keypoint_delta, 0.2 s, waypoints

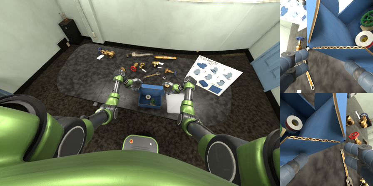R 238 765 498, -77 49 40, -13 -75 65, 55, tips 0 -37 145, 12 35 146, -12 35 147. L -3 765 531, 85 49 19, -30 75 -59, 55, tips 0 37 145, 12 -36 147, -12 -35 147. Base. Camera 1695, 0 87 50, 100 0 0

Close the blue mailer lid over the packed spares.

R481502490502504499499496502t500501500i500500500m500500500 L515502485499504499503496502t500500500i500500500m500500500 B500500500
